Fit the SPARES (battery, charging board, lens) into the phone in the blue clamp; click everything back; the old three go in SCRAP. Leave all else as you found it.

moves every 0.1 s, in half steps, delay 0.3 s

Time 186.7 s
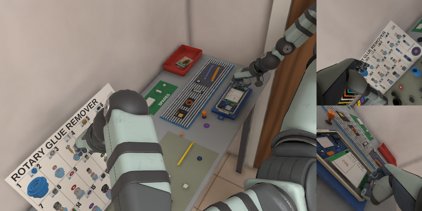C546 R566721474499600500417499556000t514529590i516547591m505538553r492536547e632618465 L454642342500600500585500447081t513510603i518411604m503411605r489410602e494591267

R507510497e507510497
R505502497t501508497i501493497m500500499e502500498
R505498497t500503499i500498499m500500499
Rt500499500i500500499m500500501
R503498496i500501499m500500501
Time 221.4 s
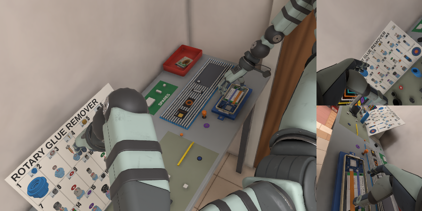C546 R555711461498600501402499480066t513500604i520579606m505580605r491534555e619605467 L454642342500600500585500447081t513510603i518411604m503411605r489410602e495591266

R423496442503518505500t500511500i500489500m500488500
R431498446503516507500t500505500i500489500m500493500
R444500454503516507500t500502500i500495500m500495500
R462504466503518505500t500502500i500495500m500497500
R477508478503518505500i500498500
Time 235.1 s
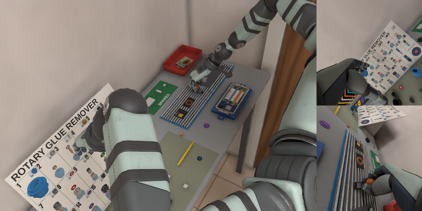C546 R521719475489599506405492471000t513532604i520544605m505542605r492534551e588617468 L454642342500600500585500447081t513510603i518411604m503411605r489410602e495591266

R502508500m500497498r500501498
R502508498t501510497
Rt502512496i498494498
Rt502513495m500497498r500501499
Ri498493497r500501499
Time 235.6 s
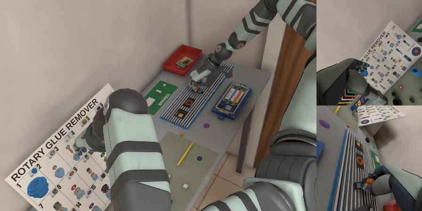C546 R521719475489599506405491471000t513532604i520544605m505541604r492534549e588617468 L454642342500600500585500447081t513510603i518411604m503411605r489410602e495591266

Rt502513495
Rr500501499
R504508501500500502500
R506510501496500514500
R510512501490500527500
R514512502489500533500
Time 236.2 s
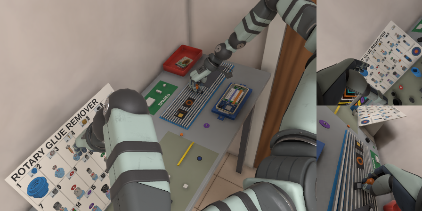C546 R520719475489599506405491471000t513532604i520544605m505541604r492536547e588617468 L454642342500600500585500447081t513510603i518411604m503411605r489410602e495591266

R516512504489500535500
R514514504489500535500t503510496m500493497
R514514502491500533500
R512514500495500520500
R508512497497500506500
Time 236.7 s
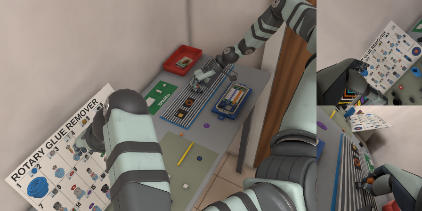C546 R521719475466594498410466472000t512534603i521546605m505544605r492536547e596627469 L454642342500600500585500447081t513510603i518411604m503411605r489410602e495591266

R507506497t501509498
R507498497500500498500
R503490494504500486500
R497484493508500473500t501509496i497490496m498492496
R493478495511500467500t501508497i497491497m498494497e483430504
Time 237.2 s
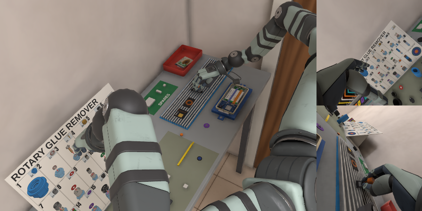C546 R521718476451587494416452474000t514534603i521546605m506545606r492536547e599635469 L454642342500600500585500447081t513510603i518411604m503411605r489410602e495591266

R491478495511500465500t501507497i498492497m499495497
R491480493511500463500t501508497m500497498
R493484495511500467500t501510497m500496498
R498490498505500480500t501512496i498492497
R502496498501500492500
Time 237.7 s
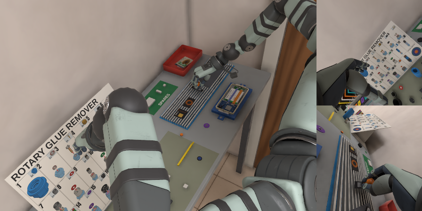C546 R521715475473596501408474472000t513532604i520545605m505541605r492536547e596620470 L454642342500600500585500447081t513510603i518411604m503411605r489410602e495591266

Rm499495497
R502498500
hold
hold
R508488497500500498500m500496498
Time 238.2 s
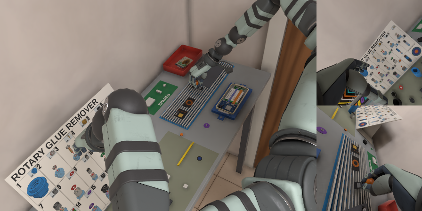C546 R521713475489599506405492471000t513533604i520544605m505542605r492536547e591612468 L454642342500600500585500447081t513510603i518411604m503411605r489410602e495591266

R523478497498502498500
R545480496496502497500
R570490494497500495500
R590496495499500496500
R602498494499502496500
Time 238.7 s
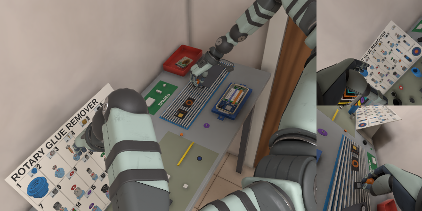C546 R523711475491599505405492471000t513533604i520544605m505541604r492536547e593610468 L454642342500600500585500447081t513510603i518411604m503411605r489410602e495591266

R606500493497502495500
R604500491497500495500e578490491
R588500490497500493500e564492489
R570504492e538492491
R549508495497502495500e519494495
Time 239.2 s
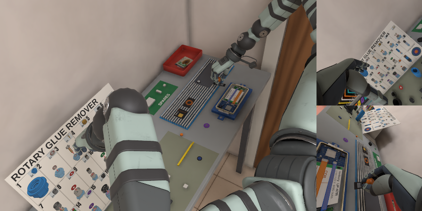C546 R547709474494600503404495473000t513533604i520544605m505541604r492536547e611605468 L454642342500600500585500447081t513510603i518411604m503411605r489410602e495591266

R531510496497502495500
R518512499
R508508499500500498500
hold
hold
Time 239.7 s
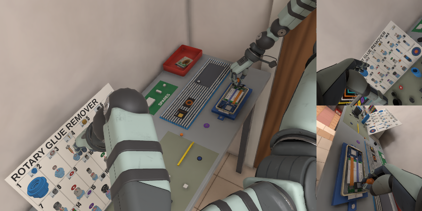C546 R564711472498600500403498474000t513533604i520544605m505541604r492536547e621604466 L454642342500600500585500447081t513510603i518411604m503411605r489410602e495591266

hold
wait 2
Ri497491496m500497498
hold
hold
R502504498502500498500
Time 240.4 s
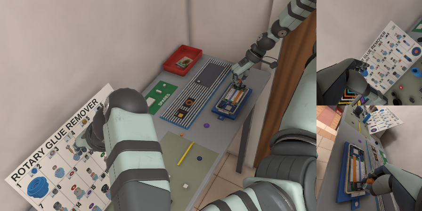C546 R565712472499600500403499474000t513533604i520544605m505541604r492536547e621604466 L454642342500600500585500447081t513510603i518411604m503411605r489410602e495591266

R502510498
R502508498
R504506501500502500500
R502506500
R502506498
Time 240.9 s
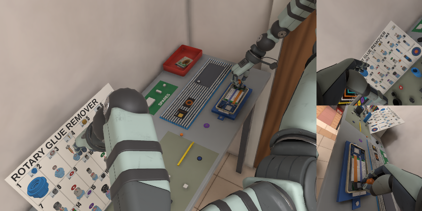C546 R565713472500600501404500474000t513533604i520544605m505541604r492536547e621605467 L454642342500600500585500447081t513510603i518411604m503411605r489410602e495591266

hold
R502506498
R502510498m500498499
R504514501
R506518501
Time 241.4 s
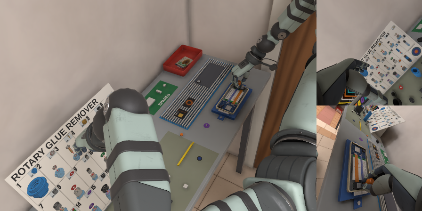C546 R565715472500600501403500474000t513532604i520544605m505541604r492536547e621607467 L454642342500600500585500447081t513510603i518411604m503411605r489410602e495591266

R508520503t502513495i499493497m500496498
R510524503
R510526503
hold
hold
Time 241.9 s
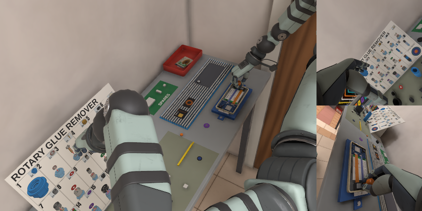C546 R565715472499600501403499474000t513532604i520544605m505540603r492536547e621608467 L454642341500600500585500447081t513510603i518411604m503411605r489410602e494591267

hold
R512530502
R512532504
hold
R512532504
hold
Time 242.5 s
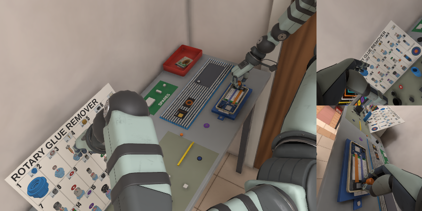C546 R565715473498600501403499474000t513532604i520544605m505539603r492536547e621608467 L454642341500600500585500447081t513510603i518411604m503411605r489410602e494591267

hold
R508524499
R505516497
R505506497
R505498497
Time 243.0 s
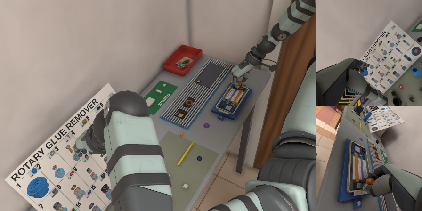C546 R565715473498600501403499474000t513532604i521544605m505539603r492536547e621608467 L454642341500600500585500447081t513510603i518411604m503411605r489410602e494591267

R505492497
R503490496
R501488496t500508497i498494498m500498499
R503490496
R502492498t501508498
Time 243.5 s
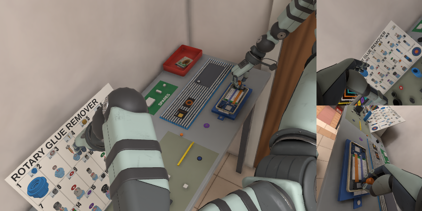C546 R565714473500600501403500475000t513533604i521545605m505540603r492536547e621606467 L454642342500600500585500447081t513510603i518411604m503411605r489410602e495591267

hold
R500498498
hold
hold
R502498498
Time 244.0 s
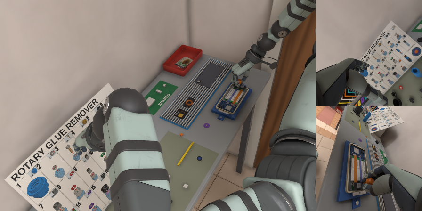C546 R565713472500600501403500475000t513532604i521545605m505540603r492536547e621604466 L454642342500600500585500447081t513510603i518411604m503411605r489410602e495591266

hold
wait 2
R500502498500504498500
R499506496500508498500
R499506494
R501504496
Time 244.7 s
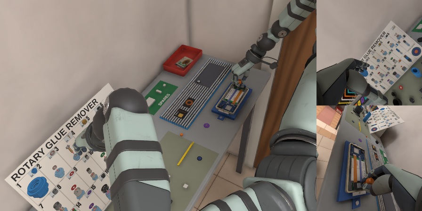C546 R565713472500600501403500475000t513532604i521545605m505540603r492536547e621604466 L454642342500600500585500447081t513510603i518411604m503411605r489410602e495591266

R500504498
R500506498e506508501
R502506498
R502504498
R504508499
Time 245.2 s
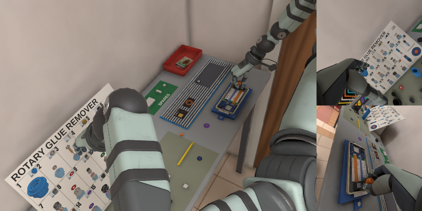C546 R565714472501600501402501478000t513532604i521545605m505540603r492536547e621606467 L454642342500600500585500447081t513510603i518411604m503411605r489410602e495591266

R506512501t501511496m499497499
R508516501t501512495i498493497m499497498
R508520503t502513495
R510524503t501513495
R510526503501502496500m500498499
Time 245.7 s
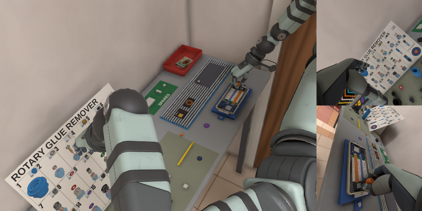C546 R564715472500600501402500478000t513532604i521545605m505540603r492536547e621607467 L454642342500600500585500447081t513510603i518411604m503411605r489410602e495591266

hold
R512526504
hold
hold
R512530504
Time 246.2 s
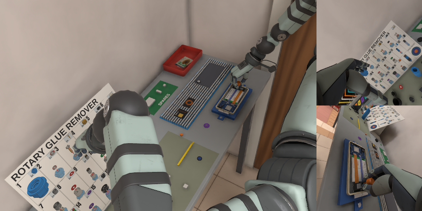C546 R564715472500600501402500478000t512532604i521544605m505538603r492536547e621608467 L454642341500600500585500447081t513510603i518411604m503411605r489410602e494591267

R514532504
hold
hold
hold
R510522501
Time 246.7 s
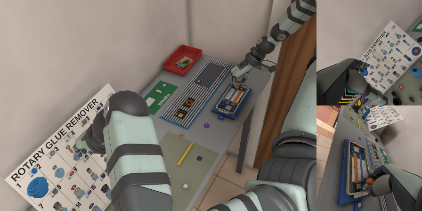C546 R564715472499600501402500478000t512532604i521544605m505538603r492536547e621608467 L454642341500600500585500447081t513510603i518411604m503411605r489410602e494591267

R508512499
R506504499
R506500499
R507498497
hold
